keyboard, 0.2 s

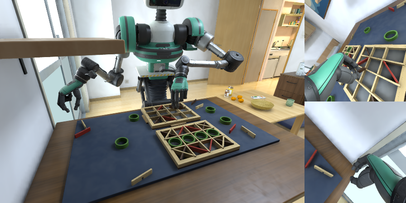R -381 309 632, -6 100 -5, -81 -8 -59, 19, tips 15 30 124, 24 64 125, 6 64 126, -10 40 66, -21 40 59. L 113 309 658, 4 99 -14, 31 12 94, 0, tips 15 -39 124, 24 -53 125, 5 -54 125, -10 -42 56, -22 -41 51. Base. Camera 384, 0 40 92, 100 1 0

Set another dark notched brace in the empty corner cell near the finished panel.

L> d40 f5 s6 e5 l1
